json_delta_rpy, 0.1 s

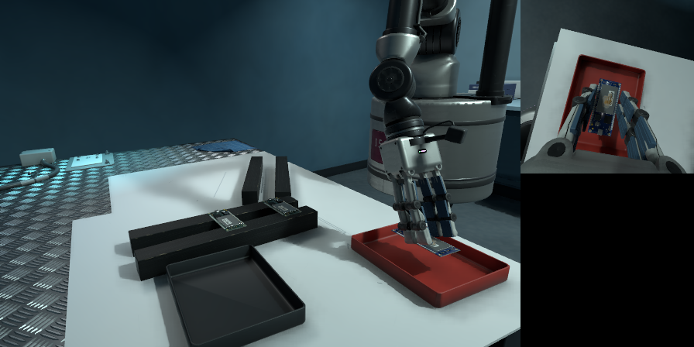R 387 324 75, 1 41 -91, 100 -2 0, 44. Camera 854 680 340, -39 -87 -29, -91 42 -4

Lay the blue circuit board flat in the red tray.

{"arm": {"position": {"x": 0.2, "y": -0.2, "z": -7.8}, "grip": 0.32}}
